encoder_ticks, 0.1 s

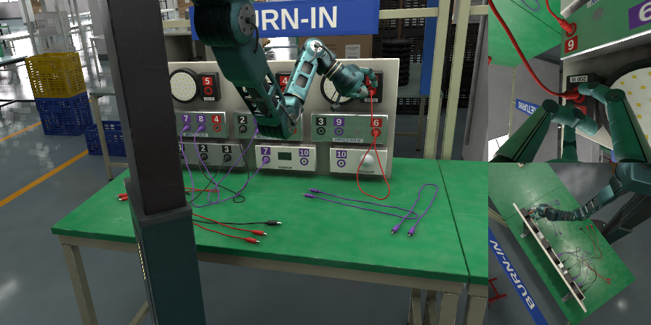R joints -35 30 102 -49 -105 -42, 615 212 328, 86 15 -49, 8 90 42, 37, tips 0 30 106, 22 12 153, -22 12 153. Torso joints 770. Base. Camera -232 -895 676, 32 87 -39, 93 -37 -7
1649,2386,3204,1492,853,1572,37,0,30,106,22,12,153,-22,12,153,770,0,0,2048

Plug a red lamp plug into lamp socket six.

1659,2367,3231,1502,864,1565,37,0,30,106,22,13,153,-22,13,153,770,0,0,2048
